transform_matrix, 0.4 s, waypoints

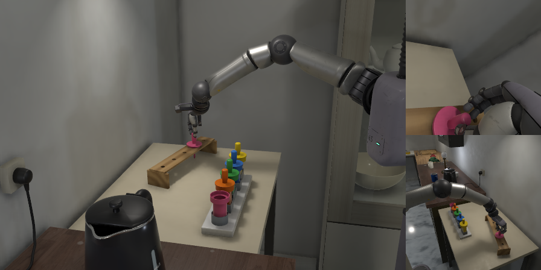R 546 -507 110, 0 0 -100, 12 -99 0, 18, tips 13 25 105, 20 56 105, 5 55 106, -8 34 56. Base. Camera 651 1008 658, -8 -94 -34, -100 10 -2
matrix: 0.993 0.120 -0.001 0.546 0.120 -0.993 0.000 -0.507 -0.001 0.000 -1.000 0.110; gripper: 0.018; thumb: 0.013 0.025 0.105; index: 0.020 0.056 0.105; middle: 0.005 0.055 0.106; ring: -0.008 0.034 0.056
base: 0.000 0.000 0.000

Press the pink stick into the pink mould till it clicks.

matrix: 0.993 0.120 0.000 0.546 0.120 -0.993 0.000 -0.507 0.000 0.000 -1.000 0.100; gripper: 0.000; thumb: 0.013 0.030 0.105; index: 0.020 0.049 0.105; middle: 0.005 0.049 0.106; ring: -0.008 0.034 0.055
